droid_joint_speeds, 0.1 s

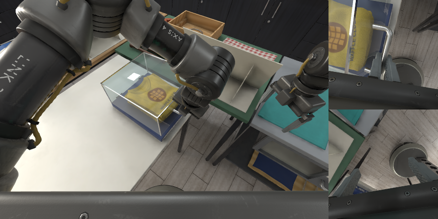R joints 125 57 -123 134 -75 11 59, 386 -364 201, 0 0 -100, -97 -25 0, 108. L joints 110 -21 -116 100 -66 -2 -10, 447 -82 132, 33 4 -94, -59 -77 -24, 10. Torso joints 735. Base. Head 0 56. Camera 121 -1 618, 56 0 -83, 0 -100 0

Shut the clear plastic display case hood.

[0.02, 0.01, 0.00, 0.02, -0.01, 0.01, 0.01, 0.02, 0.01, 0.00, 0.01, 0.01, -0.03, -0.03, 0.04, 0.94, -0.003, 0.000, 0.000, 0.00, 0.00, 0.00]
